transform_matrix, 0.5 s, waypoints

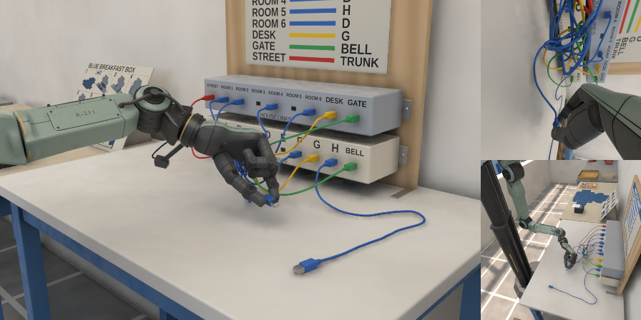R 382 -393 58, -36 -68 -64, 84 -54 11, 2, tips 21 42 149, 22 72 150, 8 54 76, -13 52 68. Base. Camera -422 -690 366, 88 38 -27, 39 -92 -2
matrix: 0.418 0.836 -0.355 0.382 0.498 -0.538 -0.681 -0.393 -0.760 0.107 -0.641 0.058; gripper: 0.002; thumb: 0.021 0.042 0.149; index: 0.022 0.072 0.150; middle: 0.008 0.054 0.076; ring: -0.013 0.052 0.068
base: 0.000 0.000 0.000

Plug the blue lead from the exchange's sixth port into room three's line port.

matrix: 0.324 0.910 -0.259 0.404 0.555 -0.405 -0.727 -0.378 -0.766 0.092 -0.636 0.127; gripper: 0.000; thumb: 0.022 0.050 0.147; index: 0.022 0.066 0.148; middle: 0.008 0.053 0.077; ring: -0.013 0.051 0.068
